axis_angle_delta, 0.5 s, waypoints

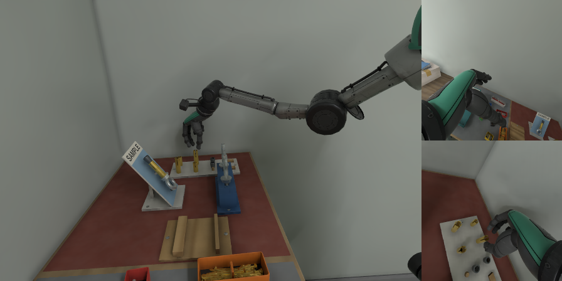R 551 -617 87, 0 0 -100, 60 -80 0, 28, tips 15 25 124, 24 68 125, 6 68 125, -10 40 66, -21 39 59. L 393 118 569, 49 -63 -60, -82 -56 -8, 96, tips 15 12 123, 21 -106 124, 4 -106 125, -13 -107 122, -28 -104 102. Base. Camera 531 255 398, -4 -94 -33, -100 7 -7

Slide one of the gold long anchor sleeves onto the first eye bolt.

right position: 0.0 0.2 -5.3; rotation: 0.86 -0.52 0.02 0.5; gripper: 2.8; thumb: 0.0 0.0 0.0; index: 0.0 0.0 0.0; middle: 0.0 0.0 0.0; ring: 0.0 0.0 0.0; little: 0.0 0.0 0.1
left position: 0.0 0.0 0.0
base: 0.0 0.0 0.0
